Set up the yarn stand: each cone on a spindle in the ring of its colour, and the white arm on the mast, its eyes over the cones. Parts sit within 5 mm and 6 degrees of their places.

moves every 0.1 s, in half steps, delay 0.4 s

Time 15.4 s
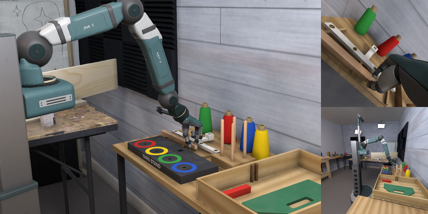C515 R528641642502600496586500551002t515534624i516558625m506544566e472508610

R480404540505498504500
R476404549505498504500
R470408557505496504500
R465414566506496505500
R462424574506496505500
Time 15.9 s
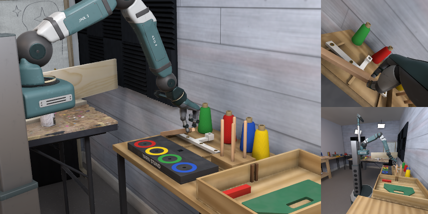C515 R525624647501600499586500551003t515534624i516558625m507545563e466496609

R459436574506496505500
R458446573506496505500
R461460566506496505500
R466472555506498505500
R473482542505498504500
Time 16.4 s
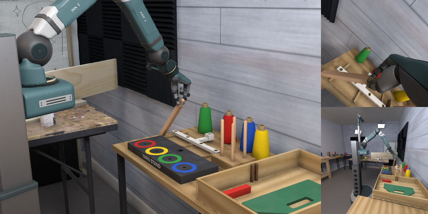C515 R516601664497600504584500554003t515534624i516558625m507545562e453481611

R479486534503498502500
R482488527503498502500
R485486524
R489480514
R496470499
